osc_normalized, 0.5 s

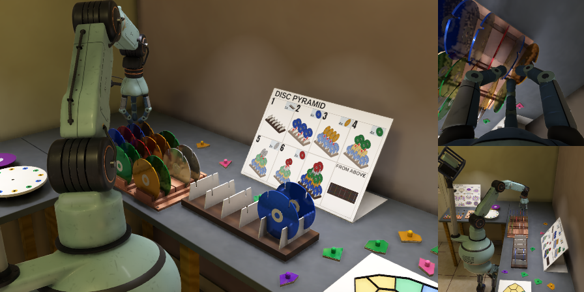R 486 -315 146, 4 2 -100, 24 -97 -1, 19, tips 0 -18 147, 15 9 147, -15 9 146. Base. Camera -989 232 687, 79 -47 -38, -51 -86 1

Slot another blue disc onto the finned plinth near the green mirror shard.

[-0.008, 0.002, -0.165, 0.007, -0.011, -0.007, 0.91, 0.000, 0.053, 0.000, -0.042, -0.024, 0.001, 0.034, -0.019, 0.004, 0.000, 0.000, 0.000]
